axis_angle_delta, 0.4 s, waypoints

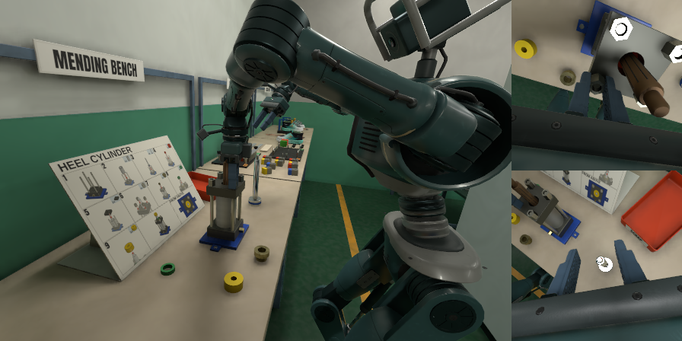R 459 -233 316, 45 45 -77, 71 -70 0, 46. L 458 64 191, 0 0 -100, 11 -99 0, 17. Base. Camera 255 674 430, 22 -93 -30, -97 -24 5

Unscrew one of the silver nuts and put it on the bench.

right position: 0.0 0.0 0.0
left position: -0.1 0.1 -0.1; rotation: 0.01 0.00 1.00 50.2; gripper: 0.0
base: 0.0 0.0 0.0
